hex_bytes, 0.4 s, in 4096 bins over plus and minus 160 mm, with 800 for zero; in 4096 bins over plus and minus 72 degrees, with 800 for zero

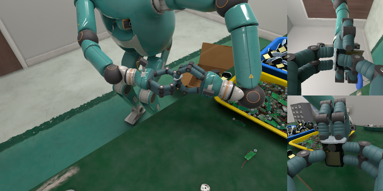R 84 418 508, 97 2 -26, -26 1 -97, 25, tips 0 -23 129, 12 19 131, -12 19 131. L 77 398 516, -90 -7 43, -7 100 0, 2, tips 0 10 128, 12 -8 130, -12 -8 130. Camera 545, -5 68 73, 100 8 0

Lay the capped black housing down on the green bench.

800800800800800800C848007BA81280083380680084D8187FF7FD805800800800FFF800800800800800800800800800
